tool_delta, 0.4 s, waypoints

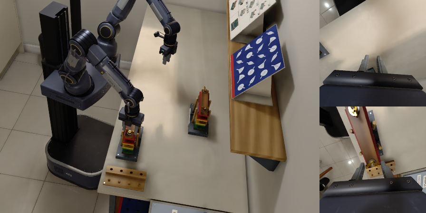R 26 1334 1092, 0 100 0, 95 0 -33, 49. L 204 1293 1591, 0 100 0, 60 0 80, 24. Base. Camera 1535, 9 72 68, 99 -13 0

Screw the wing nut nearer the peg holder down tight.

R500500489500500437500 L500500500500500500500 B500500500
